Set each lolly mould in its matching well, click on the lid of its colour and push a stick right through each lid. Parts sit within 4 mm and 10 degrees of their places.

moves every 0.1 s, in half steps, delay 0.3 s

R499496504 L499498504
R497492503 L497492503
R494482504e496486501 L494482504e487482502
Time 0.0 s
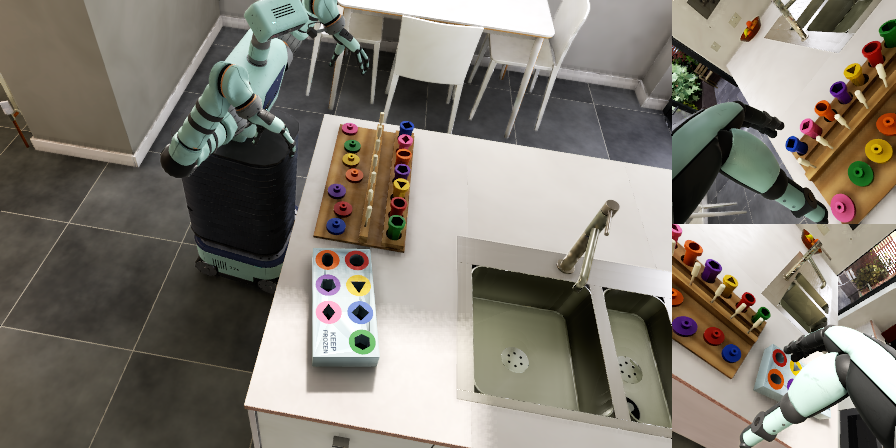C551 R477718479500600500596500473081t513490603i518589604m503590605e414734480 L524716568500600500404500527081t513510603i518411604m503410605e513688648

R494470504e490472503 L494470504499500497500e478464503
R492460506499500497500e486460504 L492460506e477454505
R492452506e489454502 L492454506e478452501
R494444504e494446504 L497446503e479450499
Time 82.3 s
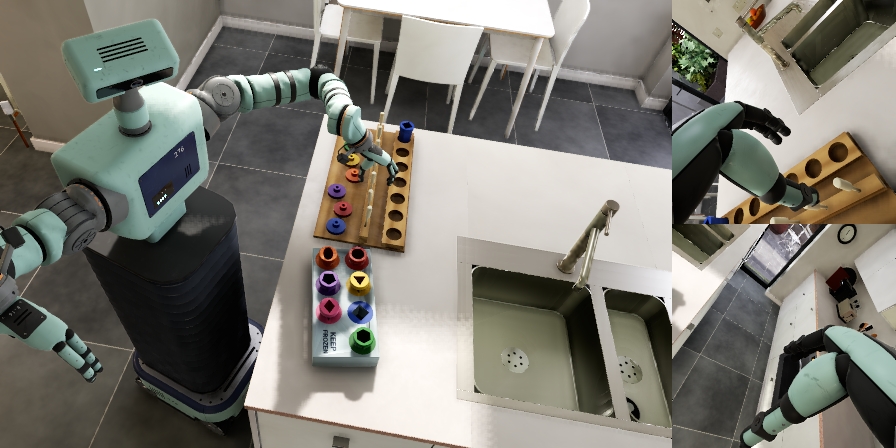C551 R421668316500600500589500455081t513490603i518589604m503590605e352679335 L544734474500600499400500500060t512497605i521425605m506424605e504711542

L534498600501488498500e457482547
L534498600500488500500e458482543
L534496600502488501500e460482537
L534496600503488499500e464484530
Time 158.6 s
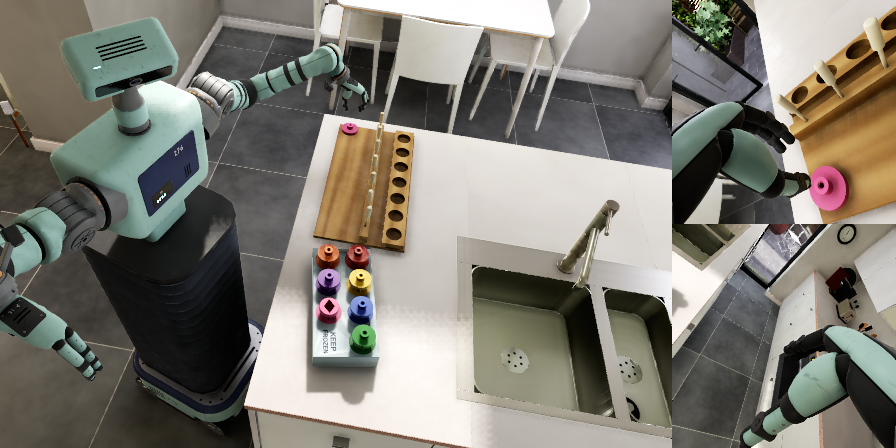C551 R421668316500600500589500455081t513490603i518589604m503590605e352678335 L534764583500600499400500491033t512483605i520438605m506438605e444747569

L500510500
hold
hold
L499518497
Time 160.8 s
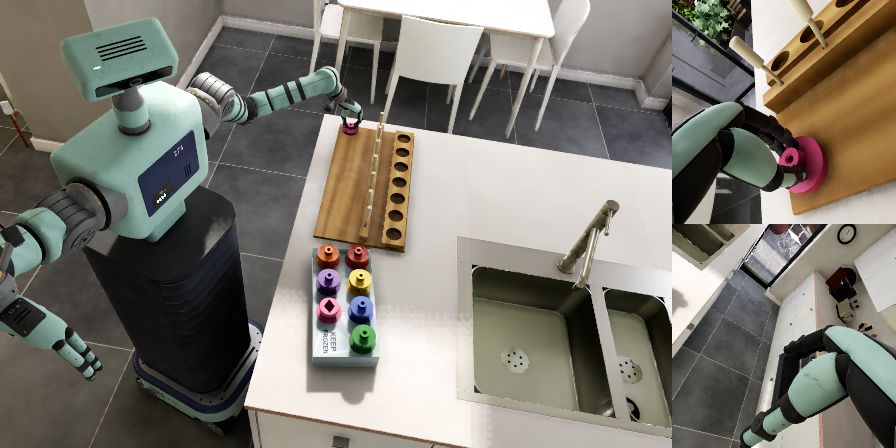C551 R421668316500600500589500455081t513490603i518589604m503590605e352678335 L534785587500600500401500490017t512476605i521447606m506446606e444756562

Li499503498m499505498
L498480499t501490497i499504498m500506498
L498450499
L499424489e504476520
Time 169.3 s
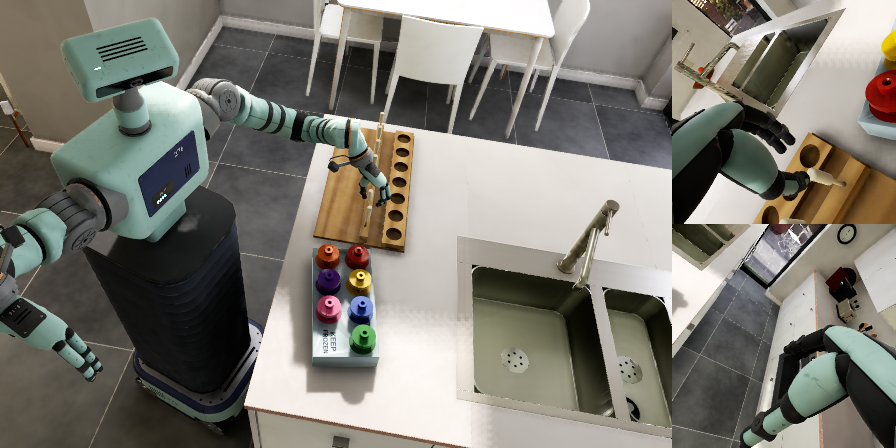C551 R421668316500600500589500455081t513490603i518589604m503590605e352678335 L543754472500600499411500546030t513482604i520439605m506439605e490749537

L494512498t500498500i500501500m500502500
L491528497t500497500m500501500
L490534499t500499500m500501500
L494534500t500497500m500501500
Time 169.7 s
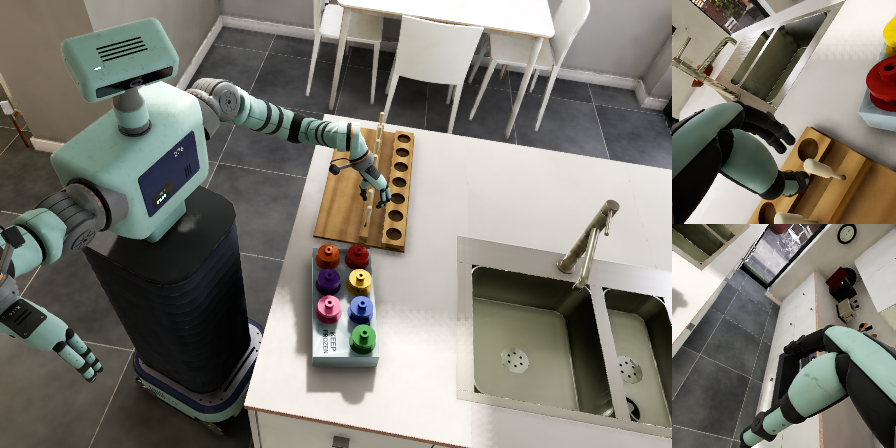C551 R421668316500600500589500455081t513490603i518589604m503590605e352678335 L544757473500600500411500545030t513482604i520439605m506439605e488750537

L497536501t500493499i499503500m500504499
L499532502t500499500i500499500m499500500
L499518502t500496500i500502500m500502500
Lt500504501i500499501m500499501
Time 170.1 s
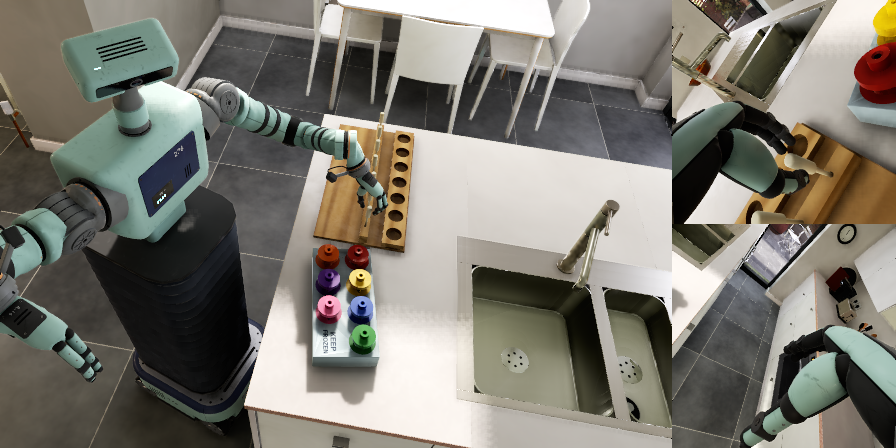C551 R421668316500600500589500455081t513490603i518589604m503590605e352678335 L542765472500600500411500545027t513480604i520440605m506440605e484754537

hold
hold
Lt500498500i500503500m500503500
Lt500495500i500507500m500505500
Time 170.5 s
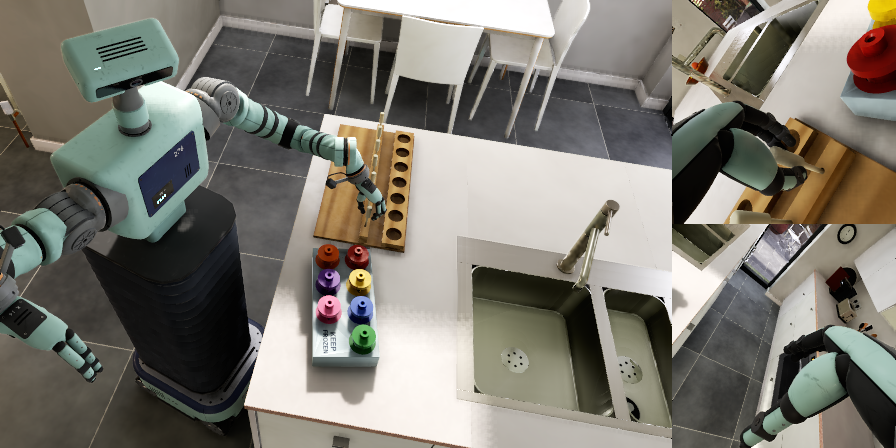C551 R421668316500600500589500455081t513490603i518589604m503590605e352678335 L542769472500600500411500545022t513477604i520441605m505442605e482756537

Lm500505500
Lt500496500i500507500m500505500
Lt500496500i500507499m500505500
Lt500496500i500507499m500505500
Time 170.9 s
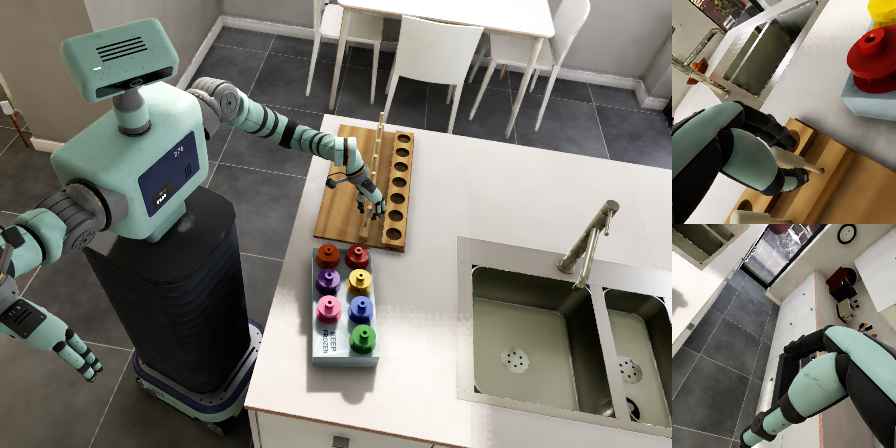C551 R421668316500600500589500455081t513490603i518589604m503590605e352678335 L542769472500600500411500545022t513478604i520443606m505444605e482756537

Lt500496500i500506500m500505500
Lt500501500i500505500m500505500
Lt500496499i499501499m500502499
Lt501489496i499503497m500504497
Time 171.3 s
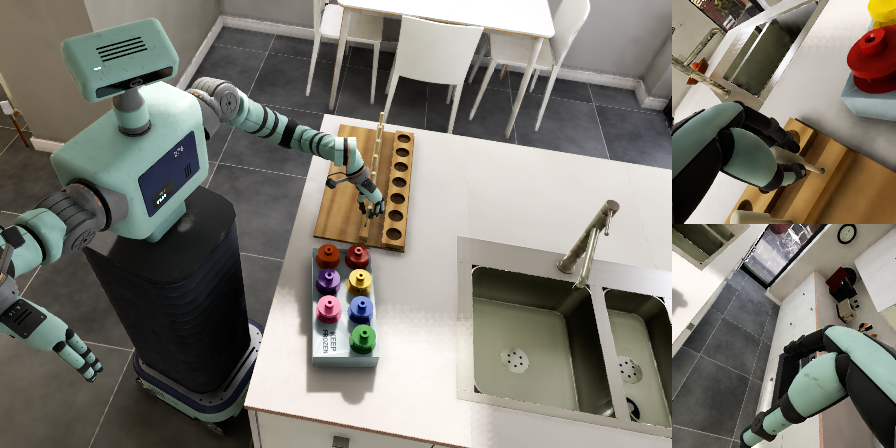C551 R421668316500600500589500455081t513490603i518589604m503590605e352678335 L542769472500600500411500545010t513473605i520452605m505449605e482756537

Lt502481493i498504497m499505496
Li499506498m499506497
L497492501t501485495m499507497
L497466501i499508497
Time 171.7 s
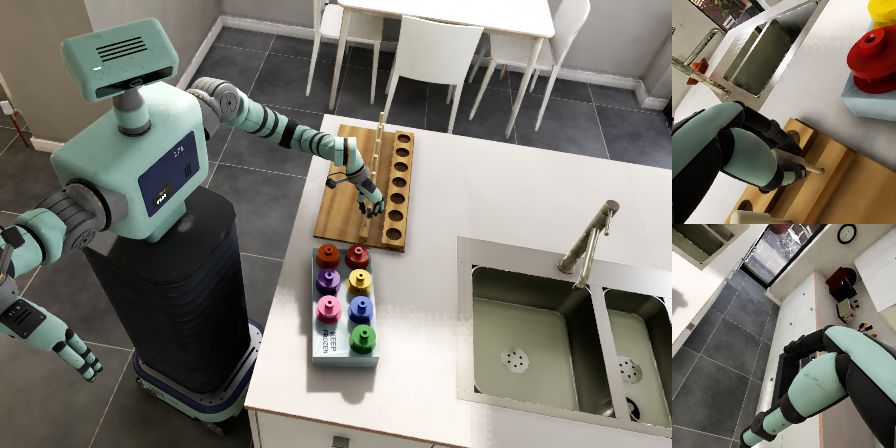C551 R421668316500600500589500455081t513490603i518589604m503590605e352678335 L542769472500600500411500545008t513473605i520454605m506452605e482756537

L497436501i498507497m500508496e531474496
L499414491e546460488
L498406476500502500500e555450481
L496418450500506500500e559450463
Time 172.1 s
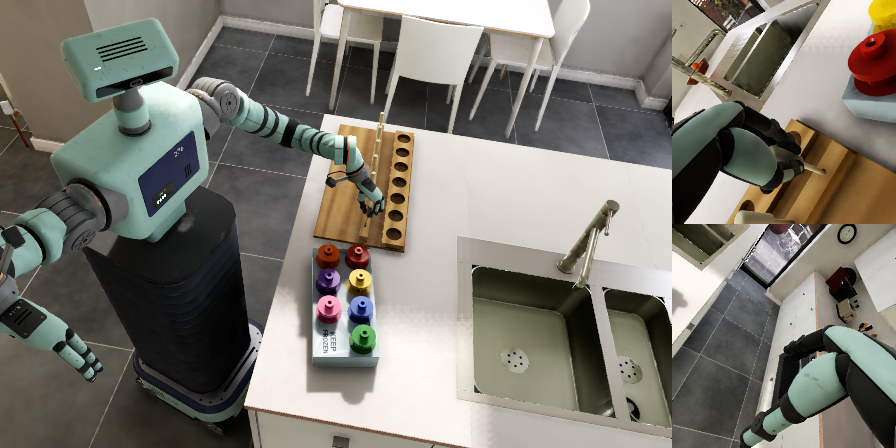C551 R421668316500600500589500455081t513490603i518589604m503590605e352678335 L542766472500600500411500545005t514470604i520454605m505451605e483755537

L493436426500508500500e557460443
L493458409500508500500e548472427
L494472401501510498500e536482419
L492484398499510497500e527488414
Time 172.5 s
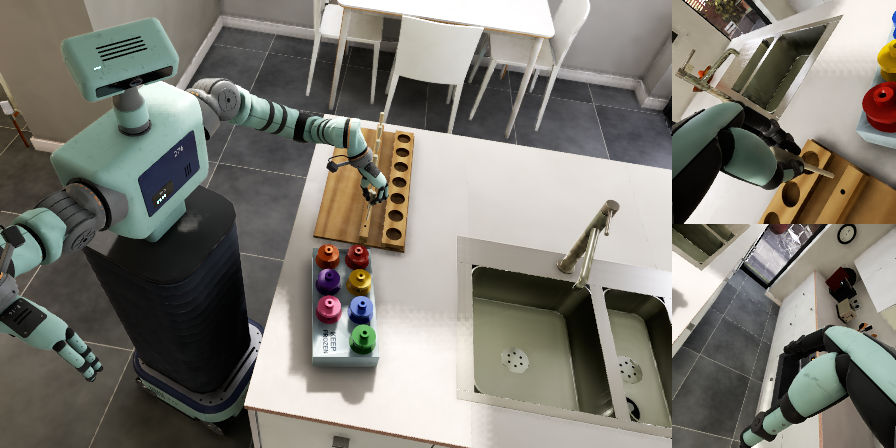C551 R421668316500600500589500455081t513490603i518589604m503590605e352678335 L542748466501600500412501547005t513470604i520454605m505451605e495746533

L490490397498510499500e519492413
L490494397498510499500
L490492397499510497500
L492494398497510497500
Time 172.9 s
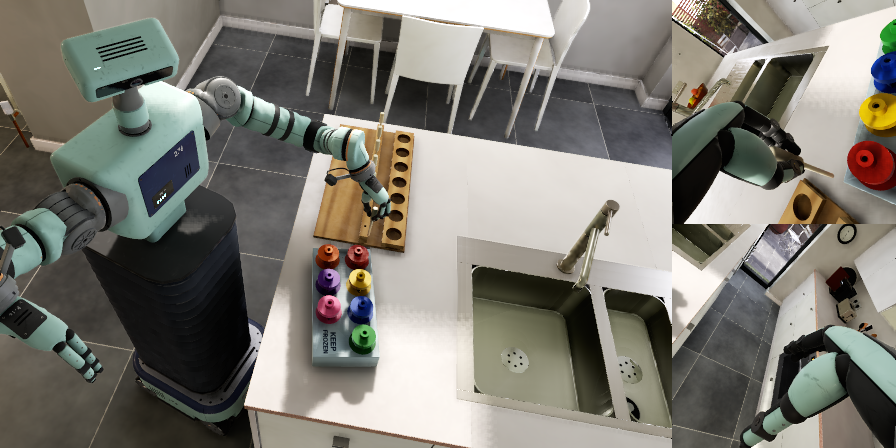C551 R421668316500600500589500455081t513490603i518589604m503590605e351678335 L541742445501600501415501553005t513470604i520454605m505451605e503740515

L492494398497512497500t500487495
L492494400499512497500
L492496400498510499500
L493496403496510499500
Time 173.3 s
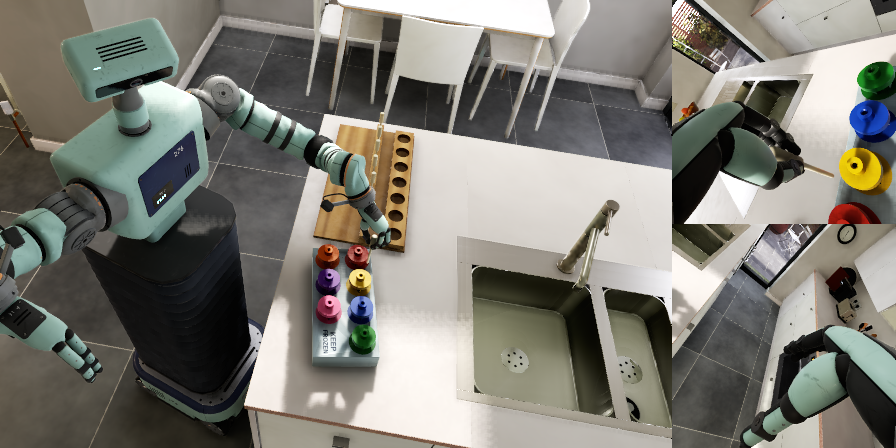C551 R421668316500600500589500455081t513490603i518589604m503590605e351678335 L539741422502600501419501559005t513470604i520454605m505451605e506737497

L493496407497510497500
L493500413497508497500
L493504420497508497500
L496512437498508499500
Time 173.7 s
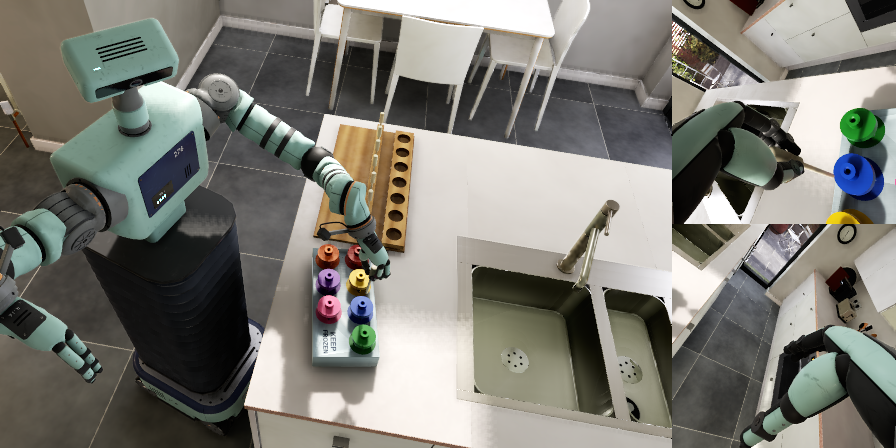C551 R421668316500600500589500455081t513490603i518589604m503590605e351678335 L538740399502600500424502565005t513470604i520454605m505451605e504731479

L497520459498506499500
L498516480
hold
hold
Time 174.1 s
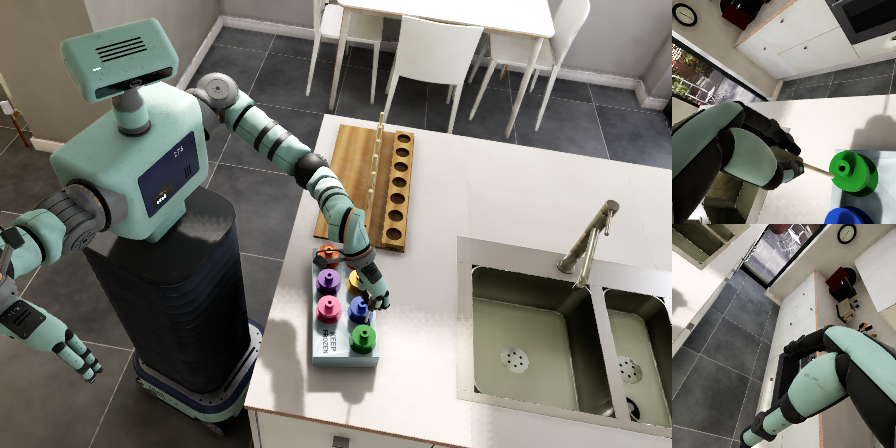C551 R421668316500600500589500455081t513490603i518589604m503590605e351678335 L536742381503600500428502570005t513470604i520454605m505451605e500724465

hold
hold
hold
L499500504501500498500
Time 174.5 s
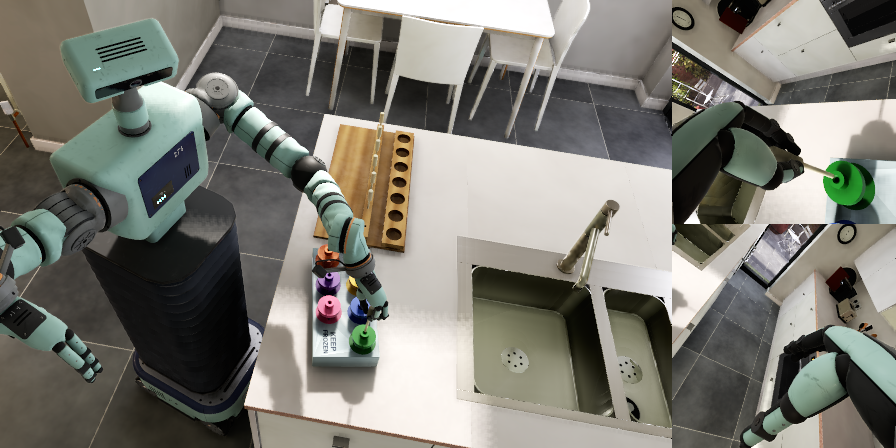C551 R421668316500600500589500455081t513490603i518589604m503590605e351678335 L536744378504600499429503571005t513470604i520454605m505451605e499724464

L499502504
L499504504501500498500
L499506504
L499506504
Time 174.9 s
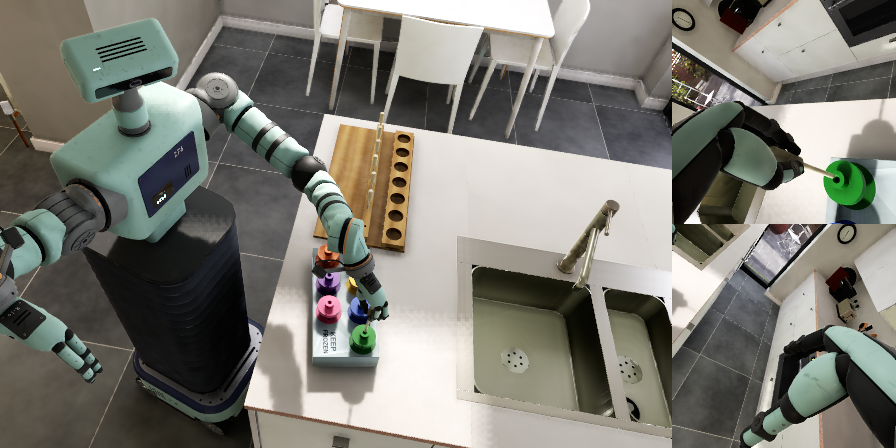C551 R421668316500600500589500455081t513490603i518589604m503590605e351678335 L536744378505600499429504571005t513470604i520454605m505451605e499724464

L499508504t499487496
L497510503
L497510501
L499506502
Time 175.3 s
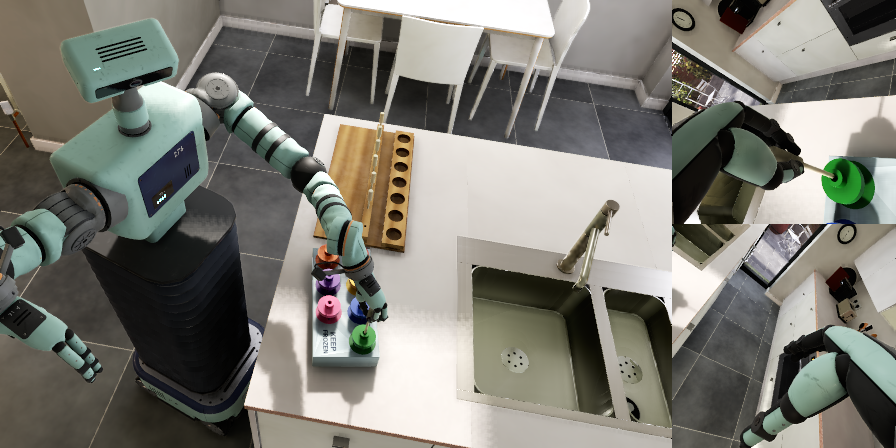C551 R421668316500600500589500455081t513490603i518589604m503590605e351678335 L536746378505600500429504571005t513470604i520454605m505451605e499725464

hold
hold
hold
L501500504t500493498i500502499m500504498
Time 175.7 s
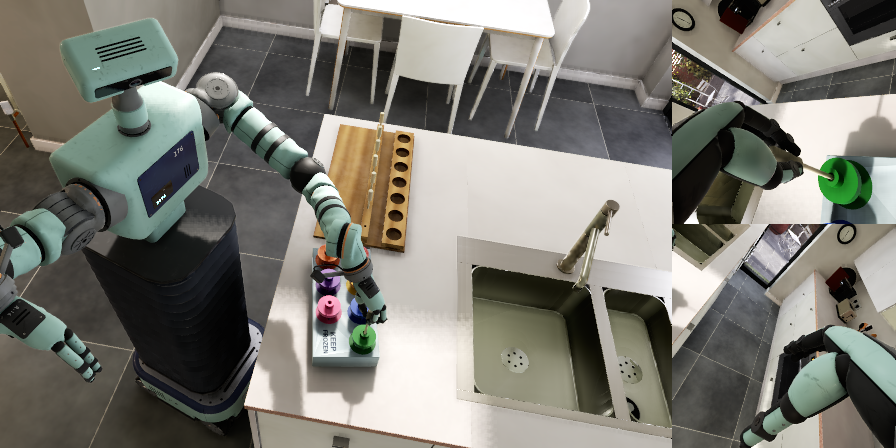C551 R420668316500600500589500455081t513490603i518589604m503590605e351678335 L536748378505600500429504571005t512470604i519455604m505451605e499726464

L499498504t501500500i500500501m500501500
Lt500501500i500499500m500499500
Lt500502500i500498500m500499500
L499498504t500502500m500498500
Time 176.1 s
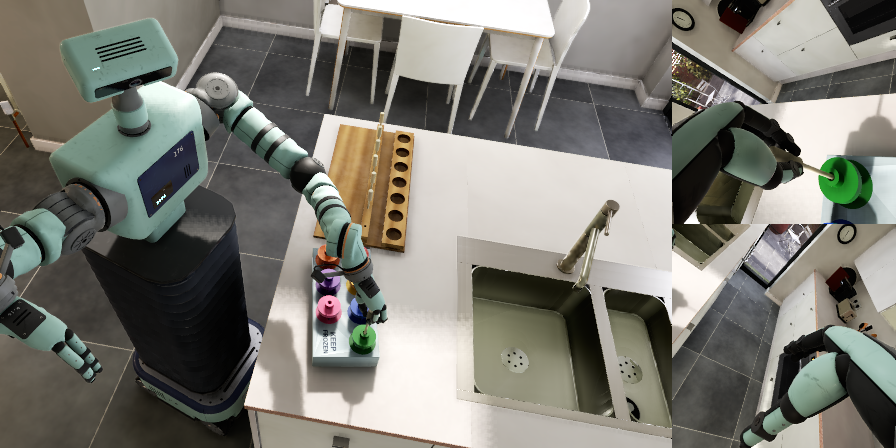C551 R421668316500600500589500455081t513490603i518589604m503590605e351678335 L536748378505600500429504571006t512471604i520454604m505450605e499726464

L499494504t500502500i500497500m500497500
L499482504t500508500i500489500m500491500
L499468504m500493500
L499458504t501506500
L499454502i500496501
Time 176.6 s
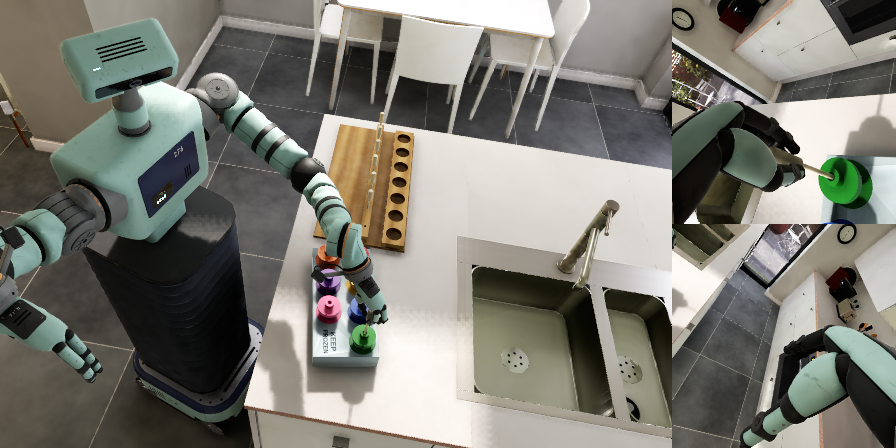C551 R421668316500600500589500455081t513490603i518589604m503590605e351678335 L536748378505600500429504571012t512474604i520452605m505447605e499726464

L503462499501500503500
L508472496
L513484492501500504500
L517492487500500506500
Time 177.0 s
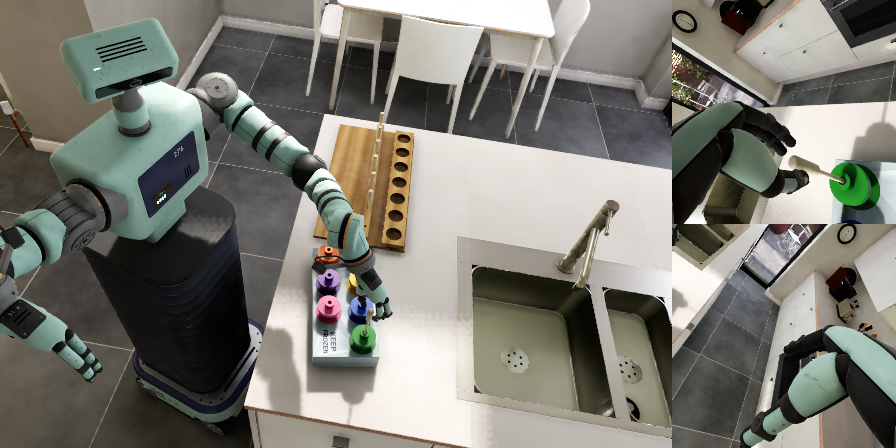C551 R421668316500600500589500455081t513490603i518589604m503590605e351678335 L537739378505600500429504571027t512480604i520441605m505441605e499722463

L514500490499500504500
L508508496497500501500
L502518501
L501528504500500500500
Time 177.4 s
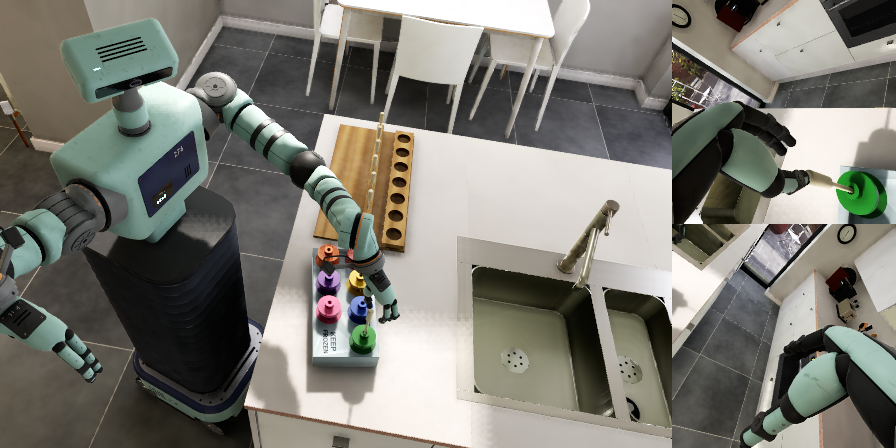C551 R421668316500600500589500455081t513490603i518589604m503590605e351678335 L540737375501600501429500571027t513481604i520441606m505441605e498716459

L501538504
L501550504
L501560503
L503564503
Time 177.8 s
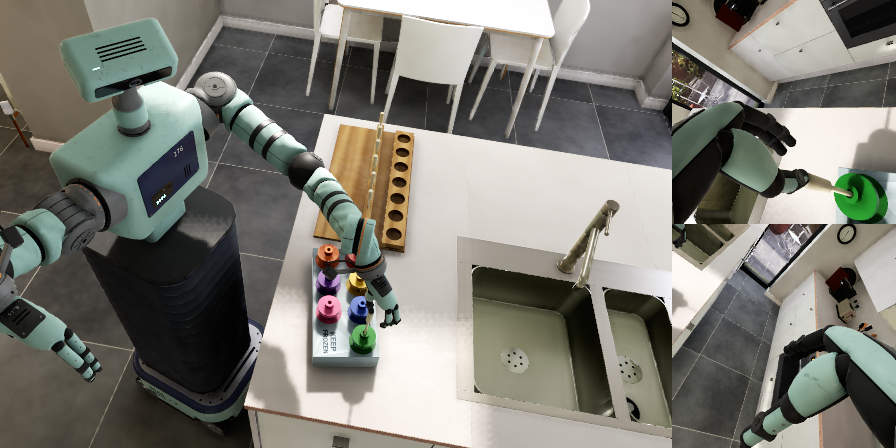C551 R420668316500600500589500455081t513490603i518589604m503590605e351678335 L540741375500600500429500571026t513480604i520441606m505441605e498716458

L503560503t500502501
L501550504
L499532504
Lt499502501
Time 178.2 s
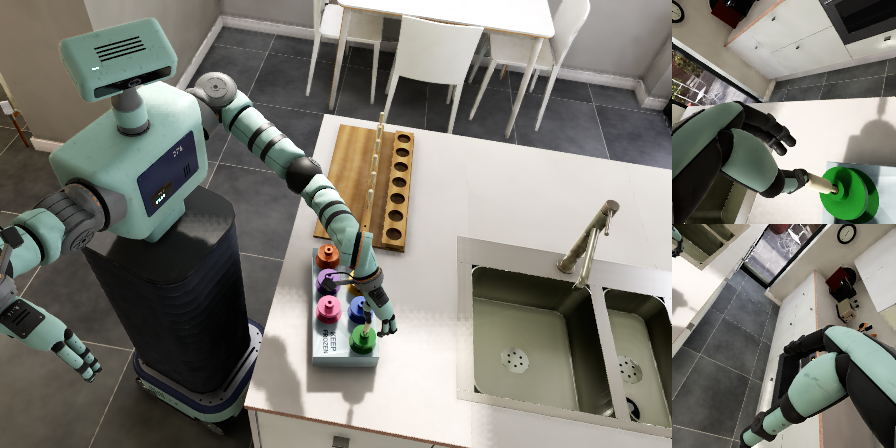C551 R421668316500600500589500455081t513490603i518589604m503590605e352678335 L540752375500600500429500571026t513479604i520441606m505441605e497721459

hold
L503516503
hold
L504512508t500503501
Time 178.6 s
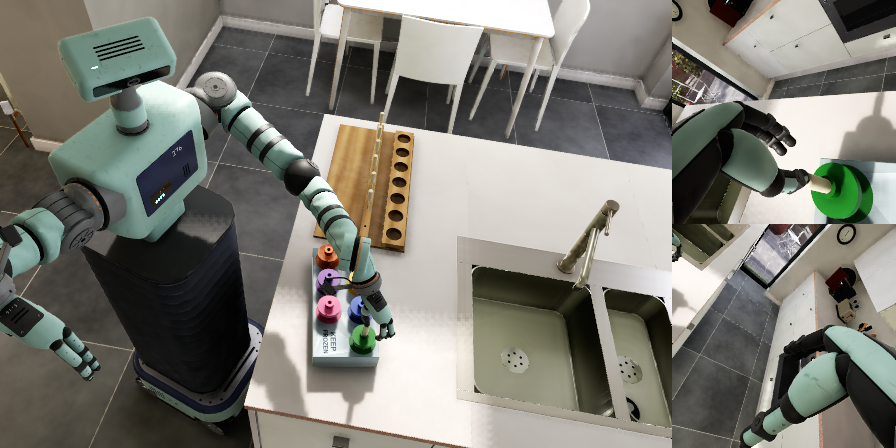C551 R420668316500600500589500455081t513490603i518589604m503590605e352678335 L540756375500600500429500571026t513480604i520441606m505441605e496723459

L504490525498498499500
L505468546498496499500
L504466575498492499500t499501500
L501480602500490500500t500499499
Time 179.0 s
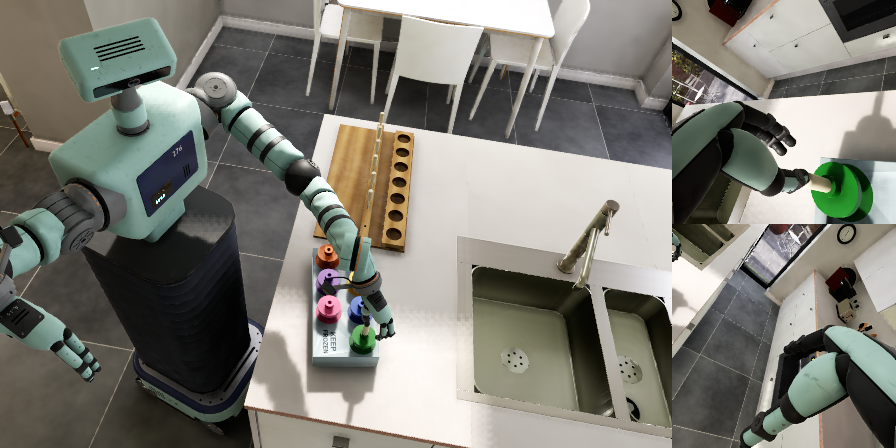C551 R420668316500600500589500455081t513490603i518589604m503590605e352678335 L540755376500600501429499571026t513480605i520441606m505441605e496723459

L499492614500490500500e522546590
L499496614500490500500
L502500613502490501500
L505502611502490501500
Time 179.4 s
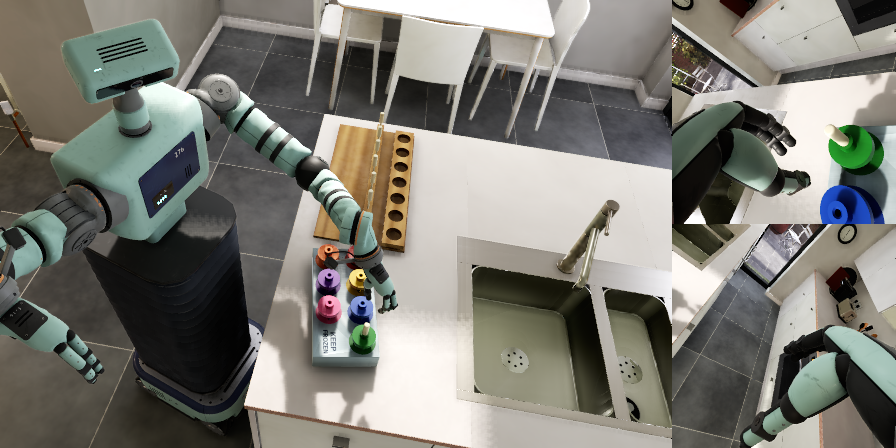C551 R421668316500600500589500455081t513490603i518589604m503590605e352678335 L542751392500600499425500566028t513481605i520441606m505441605e501731472

L505502609502490501500
L505502611502490501500
L502502613502490501500
L502500613501490503500
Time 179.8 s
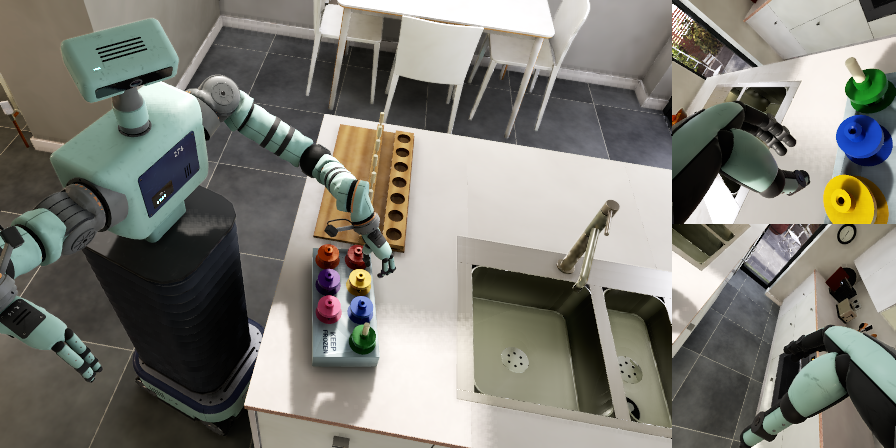C551 R421668316500600500589500455081t513490603i518589604m503590605e351678335 L542752416500600499420501561027t513481604i520441606m505441605e504740492

L503500611501490503500
L503502611502490501500
L502502613502490501500
L503500611500490500500e465504583
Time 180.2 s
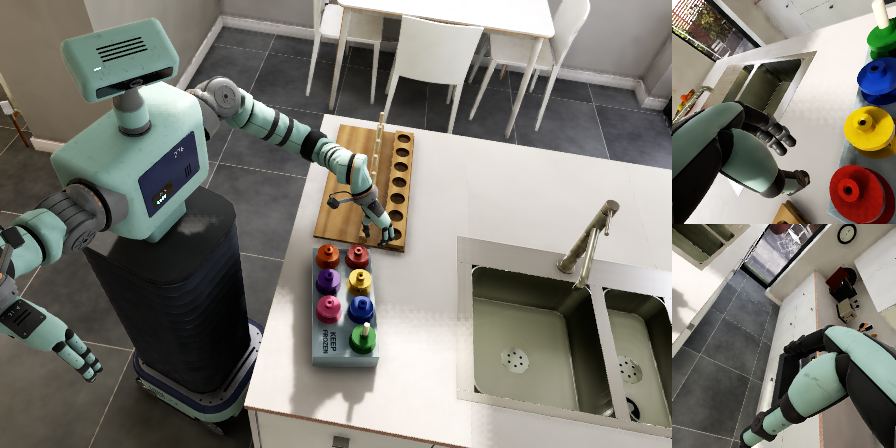C551 R421668316500600500589500455081t513490603i518589604m503590605e351678335 L543752440500600499416500554027t513481604i520441606m505441605e502744512

L504502607500490500500e461504578
L505504605502490501500e460498575
L502504600502490501500e460496569
L503506592502492501500e459498558
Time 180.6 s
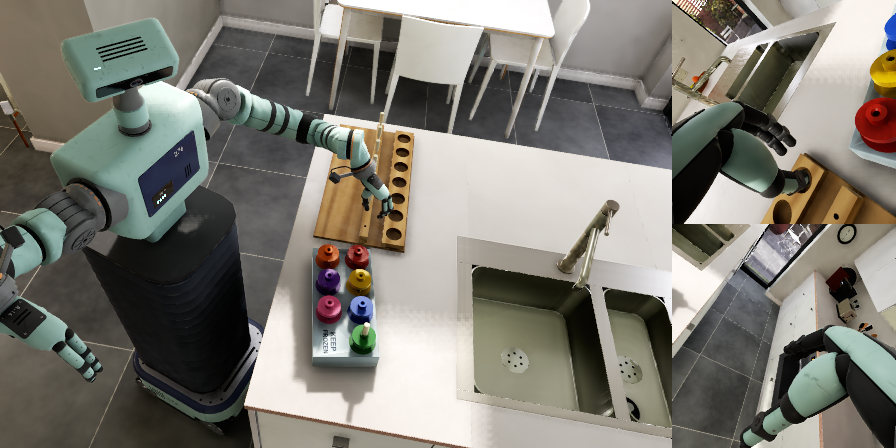C551 R421668316500600500589500455081t513490603i518589604m503590605e351678335 L544753463500600499412501548027t513481604i520441606m505441605e496745531

L502512575502494501500e462504542
L502516558500494500500
L499510534
hold
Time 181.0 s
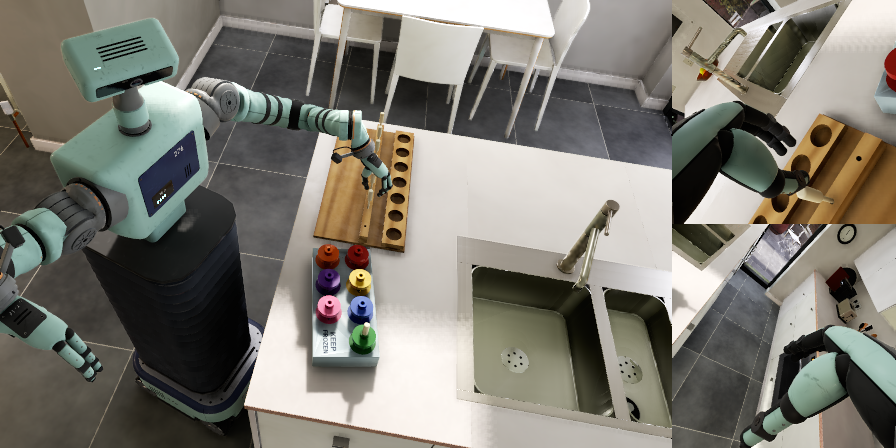C551 R421668316500600500589500455081t513490603i518589604m503590605e352678335 L545755484500600500409500543027t513481604i520441606m505441605e487745546

hold
hold
L496514499
L492530497
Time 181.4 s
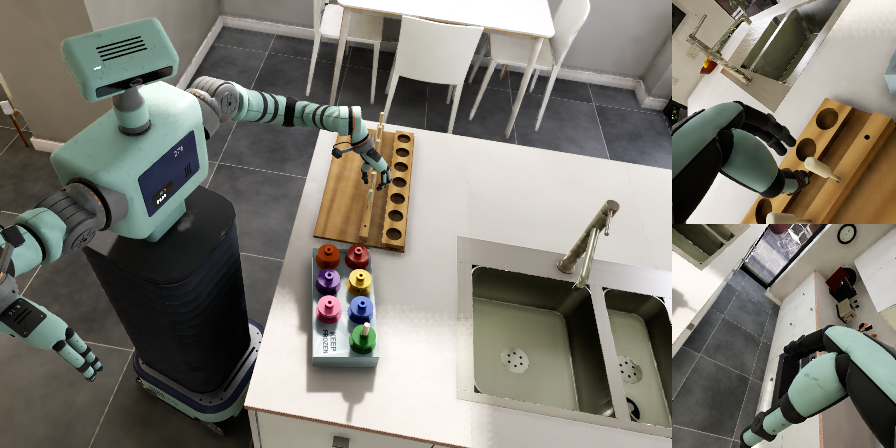C551 R421668316500600500589500455081t513490603i518589604m503590605e352678335 L545757490500600499409500541027t513481604i520441606m505441605e482746550

L494534498
L496536501
L497536501
L497532501
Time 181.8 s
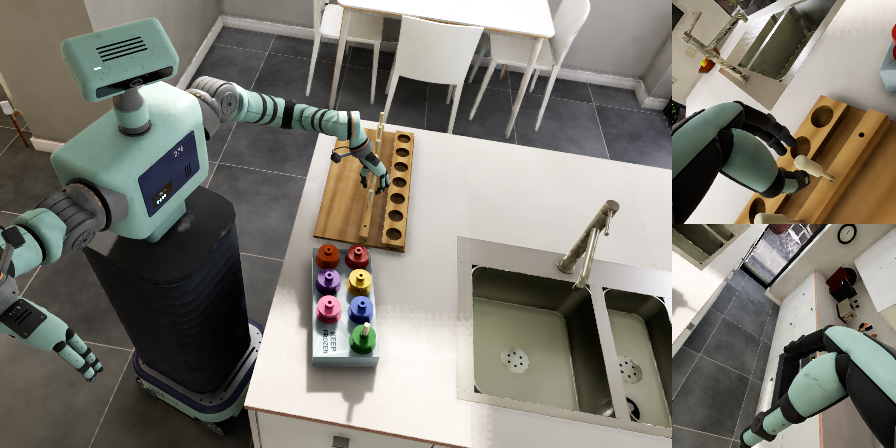C551 R421668316500600500589500455081t513490603i518589604m503590605e352678335 L545762489500600500409500540027t513481604i520441606m505441605e480748550

L499516502
L499504502
hold
hold
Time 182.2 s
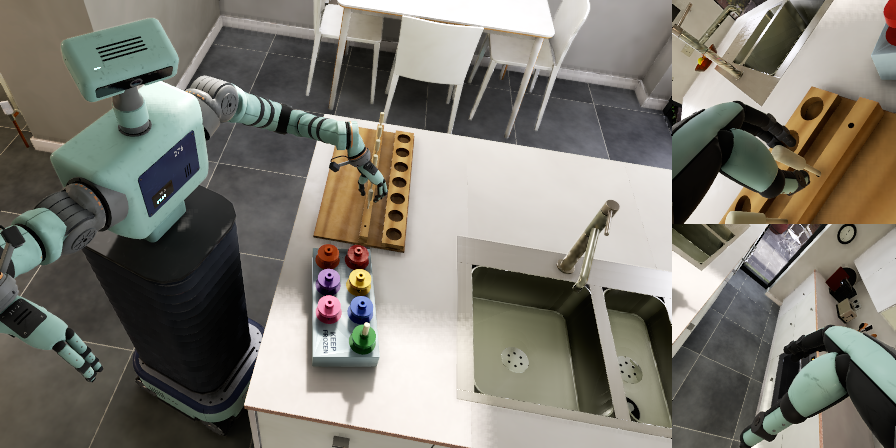C551 R421668316500600500589500455081t513490603i518589604m503590605e352678335 L544769489500600500409500541027t513481604i520441606m505441605e477752549

Lt500498500i500504500m500503500
L497496501t500495500i500506500m500505500
Li500507500
Lt500496500i500507499m500505500
Lt500496500i500507499m500505500
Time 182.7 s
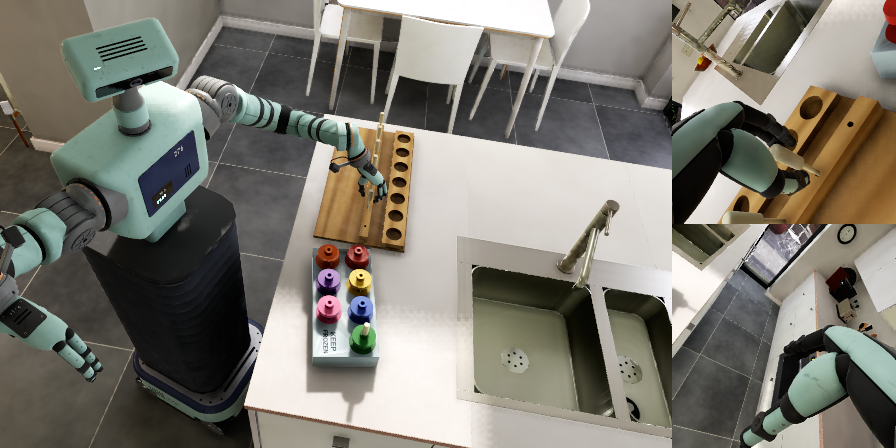C551 R421668316500600500589500455081t513490603i518589604m503590605e352678335 L544770489500600500409500541027t513481604i520442606m505441605e476752549

Lt500496500i500506500m500505500
Lt500496500m500505500
Lt500496500i500505500m500505500
Lt500501500m500505500
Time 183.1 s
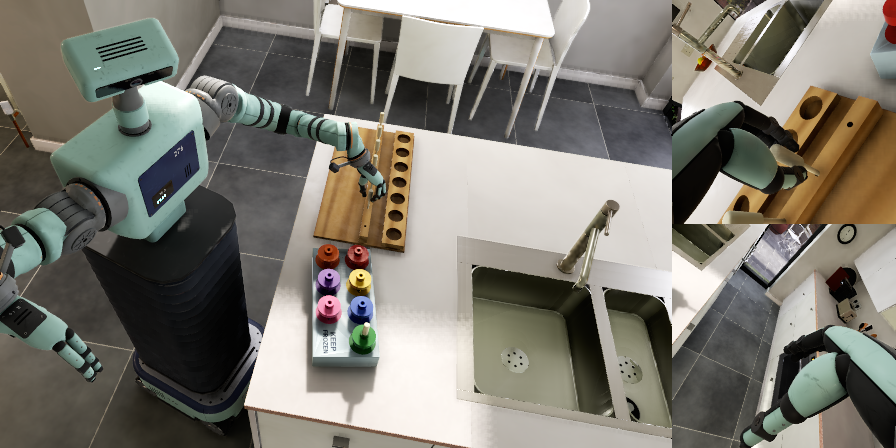C551 R421668316500600500589500455081t513490603i518589604m503590605e352678335 L544769489500600500409500541014t513476604i520450605m505447605e476752549

Lt500496499i499503499m500501499
Lt501489497i499504498m500503498
Lt502482494i498506497m500505496
L499492502t502483494i498507497m500506496
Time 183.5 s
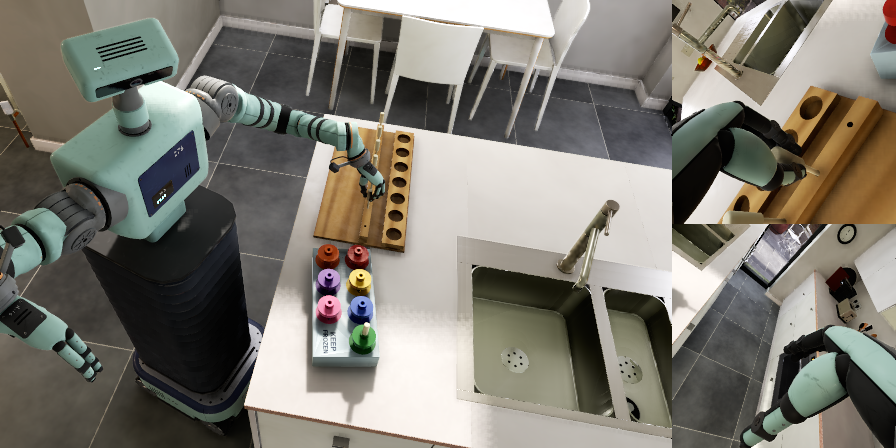C551 R421668316500600500589500455081t513490603i518589604m503590605e352678335 L544769489500600500409500541008t513474605i520454606m505452606e476752549

L499466502t501484494i498508497m500508496
L499436497i498509497e528472503
L494416485t501485495e542460500
L489410471500504500500m499509496e551450494
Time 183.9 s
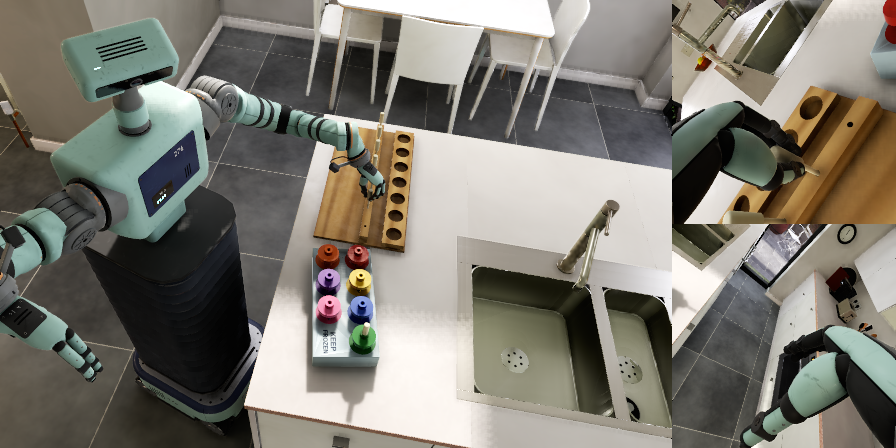C551 R421668316500600500589500455081t513490603i518589604m503590605e352678335 L544769489500600500409500541006t513471604i520455605m505452605e476752549

L483424446500508500500e553454480
L474444421498510499500e555466464
L469464409497510501500e550478452
L469476405497510501500e547488442
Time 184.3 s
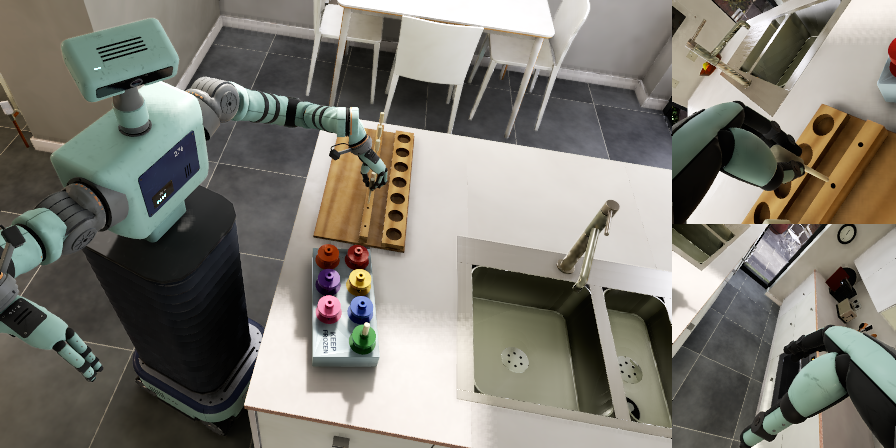C551 R421668316500600500589500455081t513490603i518589604m503590605e352678335 L543753485500600500409500542006t513471604i520455606m506452605e485744549

L468484402496512501500e541494434
L468490402496512501500e535500427
L468488402498512499500e533500422
L468490402498512499500e528500419
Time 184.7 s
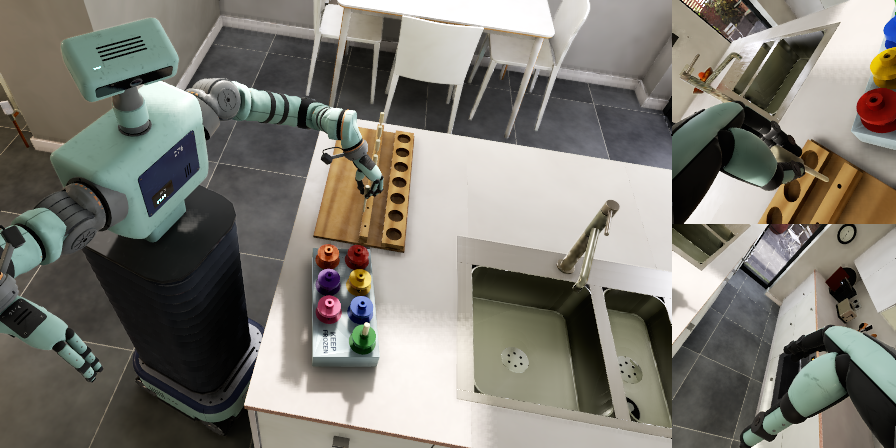C551 R421668316500600500589500455081t513490603i518589604m503590605e351678335 L537744466500600499412500548005t513472604i520456606m506452605e496738539

L468492402496512501500e522500417
L468490402496512501500e516498415
L467490404496512501500e511498413
L469490405496512499500e505496415
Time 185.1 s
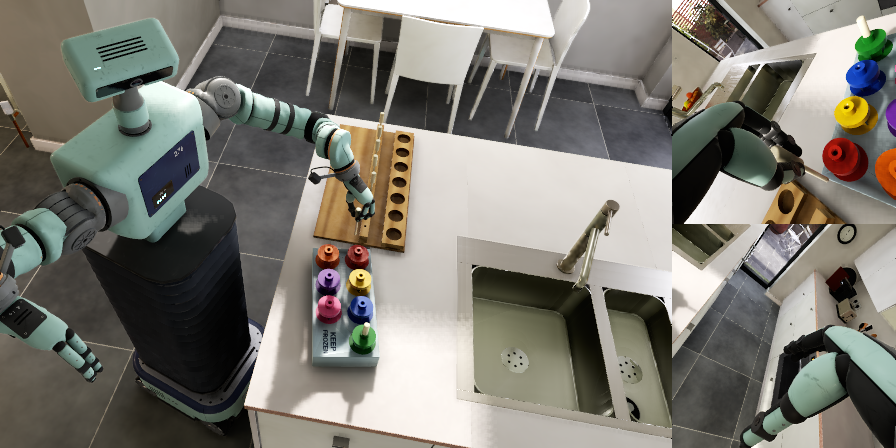C551 R421668316500600500589500455081t513490603i518589604m503590605e352678335 L531743444500600498417501556005t513472604i520456606m506452605e504738522

L470492408496512499500e500496418
L471492412496512501500e495496420
L471496416497510501500
L475500424497510501500
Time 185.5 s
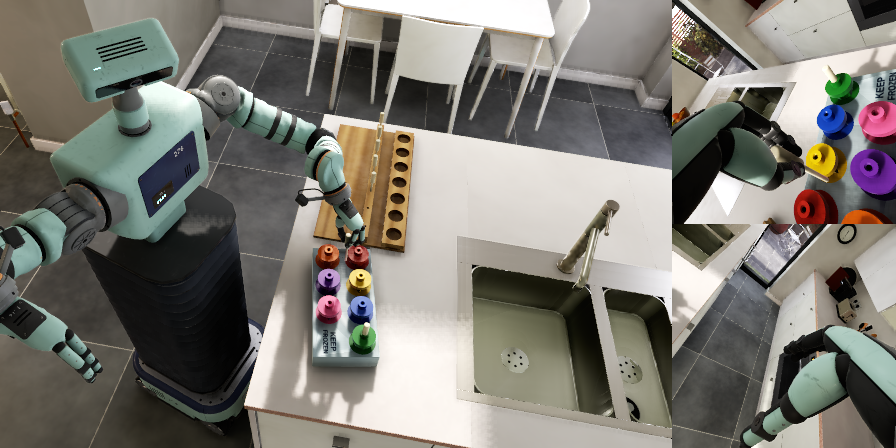C551 R421668316500600500589500455081t513490603i518589604m503590605e351678335 L524741422500600497422502563005t513472604i520456606m506452605e506736503

L481510443496508499500
L488518462496504499500
L493514483
hold
